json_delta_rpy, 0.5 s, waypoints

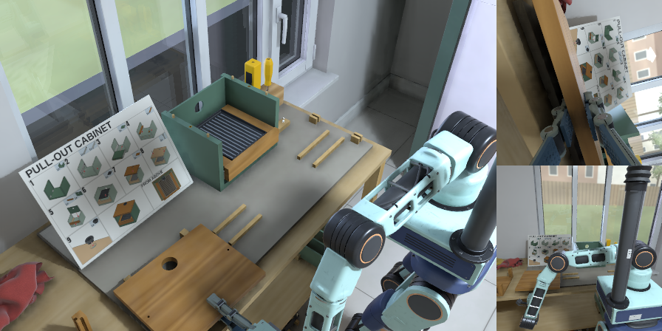R 337 502 40, 100 -6 -1, 1 -1 100, 17. Base. Camera -153 956 1119, 47 -56 -68, -76 -64 0

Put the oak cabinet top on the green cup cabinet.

{"arm": {"position": {"x": 125.2, "y": -54.5, "z": 139.7}, "rotation": {"roll": -6.1, "pitch": -2.1, "yaw": 0.5}, "grip": 0.00}}
